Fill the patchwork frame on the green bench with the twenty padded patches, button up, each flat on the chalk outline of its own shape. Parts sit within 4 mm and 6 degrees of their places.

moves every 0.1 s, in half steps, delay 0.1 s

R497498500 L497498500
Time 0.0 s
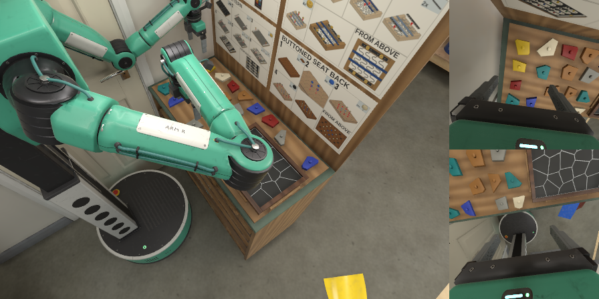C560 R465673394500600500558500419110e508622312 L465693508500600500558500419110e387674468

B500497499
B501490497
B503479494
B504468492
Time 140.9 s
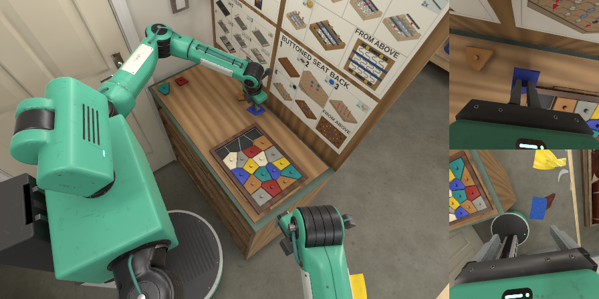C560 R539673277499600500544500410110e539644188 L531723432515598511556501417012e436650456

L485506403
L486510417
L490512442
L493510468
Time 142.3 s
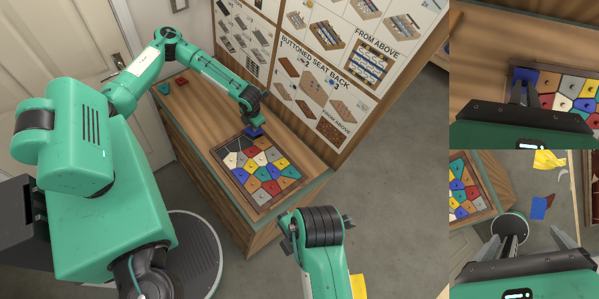C560 R539673277499600500544500410110e539644188 L527726409514598510556500417012e443651454

L499510498
L500522497
L499530498
L499530498
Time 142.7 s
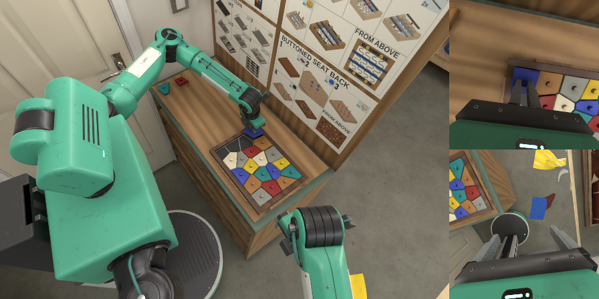C560 R539673277499600500544500410110e539644188 L527729408514598510556501417012e444652453

L497524500
L498514501500500500515
L498506501
hold
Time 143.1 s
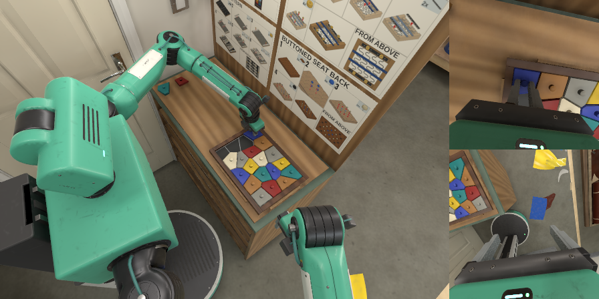C560 R539673277499600500544500410110e539644188 L528734408514598510556501417027e444655453

hold
L497494500
L497472500e498484501
L496452501e495474504
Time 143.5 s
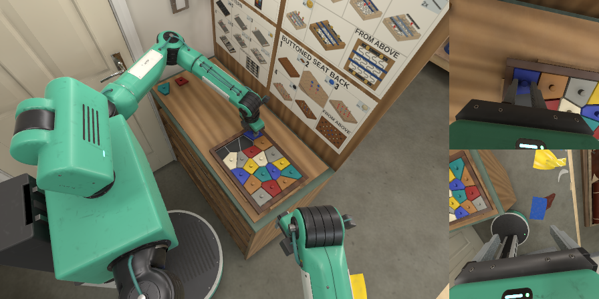C560 R539673277499600500544500410110e539644188 L527733408514598510556500417027e444655453

L485450510500494500500e482476509
L464464523498486501500e464484516
L438474544498474501500e439486522
L410490560498462504500e413496528
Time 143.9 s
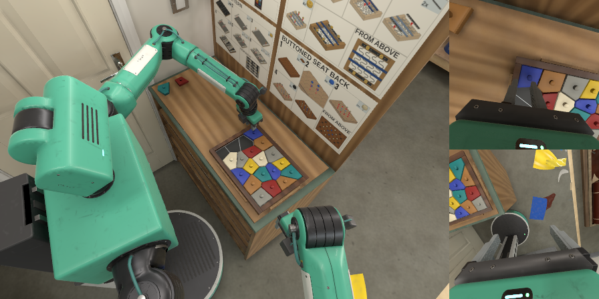C560 R539673277499600500544500410110e539644188 L523724412513599511562500421027e440650455

L395494570495456504500e396500526
L390498573495454504500e389498521
L390500573495454504500e384496514
L391500572495454504500
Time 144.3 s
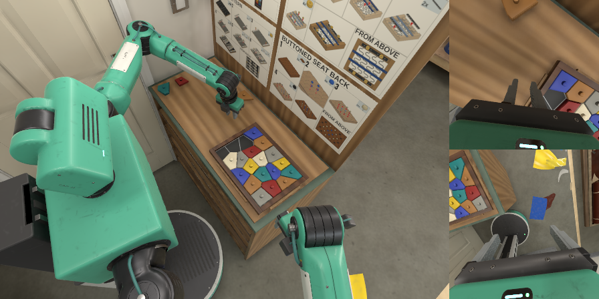C560 R539673277499600500544500410110e539645188 L501723427508599511584500445027e418649461

L391498572497454502500
L391498572497454502500
L390500573495452504500
L390500573494452502500
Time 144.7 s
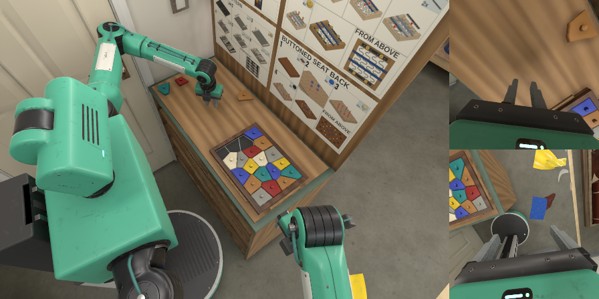C560 R539673277499600500544500410110e539644188 L478723442502600509597500477027e391650460

L391498572496454501500
L391498572496454501500
L390498571496454501500
L390498571494454499500
